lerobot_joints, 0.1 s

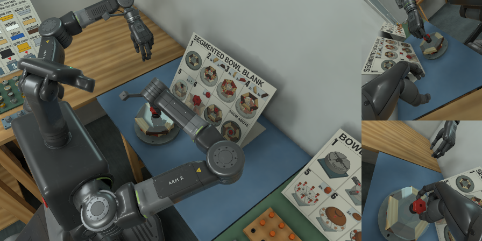R joints 108 20 -86 116 78 -64 44, 384 84 122, 0 0 -100, 53 85 0, 15, tips 0 26 124, 30 66 125, 7 44 69, -10 41 63, -21 40 56. L joints 116 61 -96 76 131 -92 -71, 487 345 164, 0 1 -100, 1 100 1, 48, tips 15 -15 125, 23 -78 126, 6 -79 126, -10 -40 66, -21 -39 60. Torso joints 212. Base. Camera 59 -530 931, 36 50 -79, 80 -59 -1
{"right_j1.pos": 108.4, "right_j2.pos": 20.0, "right_j3.pos": -85.9, "right_j4.pos": 115.9, "right_j5.pos": 78.0, "right_j6.pos": -64.2, "right_j7.pos": 44.1, "right_grip.pos": 15, "right_thumb_x.pos": -0.2, "right_thumb_y.pos": 25.7, "right_thumb_z.pos": 124.4, "right_index_x.pos": 29.9, "right_index_y.pos": 66.5, "right_index_z.pos": 125.1, "right_middle_x.pos": 6.6, "right_middle_y.pos": 44.0, "right_middle_z.pos": 69.4, "right_ring_x.pos": -9.7, "right_ring_y.pos": 41.1, "right_ring_z.pos": 62.5, "right_little_x.pos": -21.2, "right_little_y.pos": 40.0, "right_little_z.pos": 56.2, "left_j1.pos": 116.1, "left_j2.pos": 61.3, "left_j3.pos": -95.8, "left_j4.pos": 75.7, "left_j5.pos": 131.3, "left_j6.pos": -92.1, "left_j7.pos": -71.0, "left_grip.pos": 50, "left_thumb_x.pos": 15.1, "left_thumb_y.pos": -15.3, "left_thumb_z.pos": 124.8, "left_index_x.pos": 23.5, "left_index_y.pos": -78.1, "left_index_z.pos": 125.8, "left_middle_x.pos": 6.0, "left_middle_y.pos": -78.6, "left_middle_z.pos": 125.6, "left_ring_x.pos": -9.9, "left_ring_y.pos": -40.4, "left_ring_z.pos": 65.9, "left_little_x.pos": -21.3, "left_little_y.pos": -39.3, "left_little_z.pos": 59.8, "t1.pos": 212.2, "forward.pos": 0.0, "left.pos": 0.0, "turn_left.pos": 0.0}

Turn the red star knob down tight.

{"right_j1.pos": 108.4, "right_j2.pos": 19.9, "right_j3.pos": -85.9, "right_j4.pos": 115.9, "right_j5.pos": 78.1, "right_j6.pos": -64.3, "right_j7.pos": 44.3, "right_grip.pos": 4, "right_thumb_x.pos": 13.9, "right_thumb_y.pos": 33.1, "right_thumb_z.pos": 122.4, "right_index_x.pos": 20.3, "right_index_y.pos": 60.0, "right_index_z.pos": 122.6, "right_middle_x.pos": 6.6, "right_middle_y.pos": 44.0, "right_middle_z.pos": 69.6, "right_ring_x.pos": -9.7, "right_ring_y.pos": 41.0, "right_ring_z.pos": 62.2, "right_little_x.pos": -20.8, "right_little_y.pos": 40.1, "right_little_z.pos": 55.8, "left_j1.pos": 116.1, "left_j2.pos": 61.3, "left_j3.pos": -95.8, "left_j4.pos": 75.8, "left_j5.pos": 131.3, "left_j6.pos": -92.1, "left_j7.pos": -71.0, "left_grip.pos": 50, "left_thumb_x.pos": 15.0, "left_thumb_y.pos": -15.6, "left_thumb_z.pos": 124.7, "left_index_x.pos": 23.4, "left_index_y.pos": -78.0, "left_index_z.pos": 125.8, "left_middle_x.pos": 6.0, "left_middle_y.pos": -78.5, "left_middle_z.pos": 125.6, "left_ring_x.pos": -9.9, "left_ring_y.pos": -40.5, "left_ring_z.pos": 65.9, "left_little_x.pos": -21.0, "left_little_y.pos": -39.4, "left_little_z.pos": 59.3, "t1.pos": 212.2, "forward.pos": 0.0, "left.pos": 0.0, "turn_left.pos": 0.0}
